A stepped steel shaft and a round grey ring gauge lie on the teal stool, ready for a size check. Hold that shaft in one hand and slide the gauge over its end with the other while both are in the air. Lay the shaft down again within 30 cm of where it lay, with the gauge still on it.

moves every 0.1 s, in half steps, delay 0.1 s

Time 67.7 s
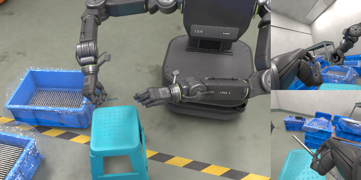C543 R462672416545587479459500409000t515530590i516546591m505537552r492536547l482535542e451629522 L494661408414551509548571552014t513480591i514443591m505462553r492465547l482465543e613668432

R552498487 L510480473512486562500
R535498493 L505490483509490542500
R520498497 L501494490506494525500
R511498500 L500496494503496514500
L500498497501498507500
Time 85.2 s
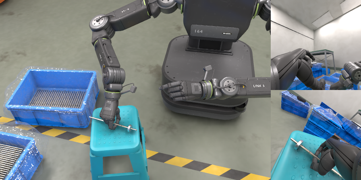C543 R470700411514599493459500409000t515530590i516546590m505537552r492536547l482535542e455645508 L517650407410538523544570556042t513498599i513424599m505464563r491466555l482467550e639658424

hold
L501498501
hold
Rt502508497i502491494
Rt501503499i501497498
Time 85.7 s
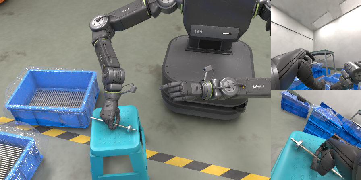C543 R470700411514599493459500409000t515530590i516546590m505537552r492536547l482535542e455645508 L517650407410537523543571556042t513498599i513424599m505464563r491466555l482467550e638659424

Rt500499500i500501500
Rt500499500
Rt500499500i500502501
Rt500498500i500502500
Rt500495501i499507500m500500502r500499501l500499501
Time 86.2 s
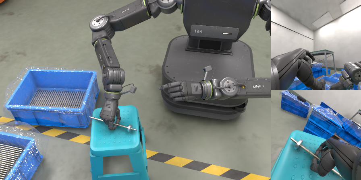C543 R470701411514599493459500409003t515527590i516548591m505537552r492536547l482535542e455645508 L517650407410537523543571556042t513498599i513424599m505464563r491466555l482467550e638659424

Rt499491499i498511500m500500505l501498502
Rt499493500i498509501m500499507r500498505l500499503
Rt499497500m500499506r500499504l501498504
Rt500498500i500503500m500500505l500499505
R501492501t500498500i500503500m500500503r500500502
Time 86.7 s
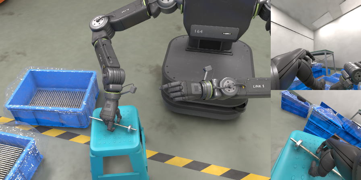C543 R470701411514599493459500409016t514519590i514559591m505536560r492534551l482533547e455645508 L517650407410537523543571556042t513498599i513424599m505464563r491466555l482467550e638659424

R501482501
R503462503t499493500i499507500r500500502l500500501
R503444506t498493500i499507500e490472507
R507422515t499494500r500500502
R512406528
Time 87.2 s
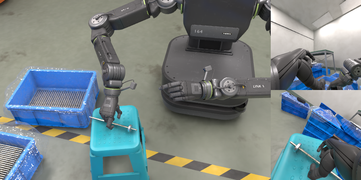C543 R471695411514599493459499409027t512512590i513566591m505536562r492534554l482533549e455643508 L517650407410537523543571556042t513498599i513424599m505464563r491466555l482467550e638659424

R519402541
R522408549r500500501
R522424549
R520440542
R514462528
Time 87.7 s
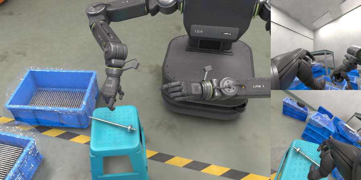C543 R474677420514599493459499409029t513511591i513568591m505536562r492534555l482533550e452634515 L517650407410537523543571556042t513498599i513424599m505464563r491466555l482467550e638659424

hold
hold
hold
R501498501
hold
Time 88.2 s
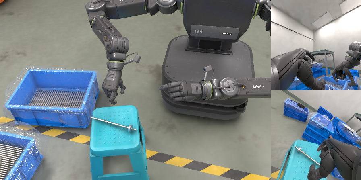C543 R475674422514599493459500409029t513511591i513568591m505536562r492534555l482533550e451631518 L517650407410537523543571556042t513498599i513424599m505464563r491466555l482467550e638659424

hold
hold
hold
hold
hold
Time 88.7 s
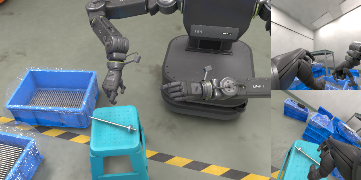C543 R475674422514599493459500409029t513511591i513568591m505536562r492534555l482533550e451631518 L517650407410537523543571556042t513498599i513424599m505464563r491466555l482467550e638659424

done
